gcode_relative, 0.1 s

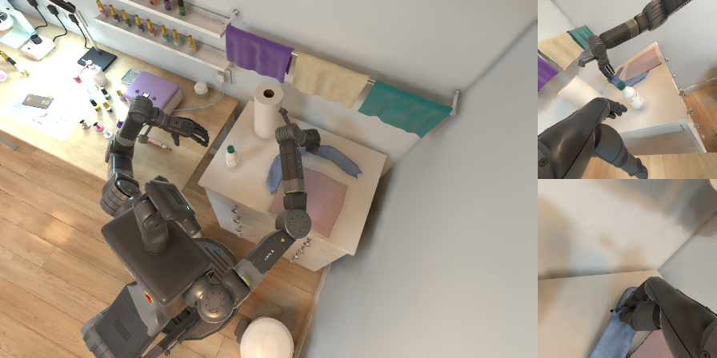R 737 -25 392, 13 10 -99, 88 -46 7, 0, tips 14 40 125, 20 53 126, 3 53 125, -12 47 122, -28 49 109. L 392 279 431, 11 -14 -98, -63 75 -18, 96, tips 15 12 123, 21 -106 124, 4 -106 125, -13 -107 122, -28 -104 102. Base. Camera 148 -302 1397, 33 25 -91, 69 -73 5

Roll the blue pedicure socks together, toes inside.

T1 G91 G1 X-1.2 Y0.1 Z6.2 A-0.8 B-0.7 C0.7 S0.3
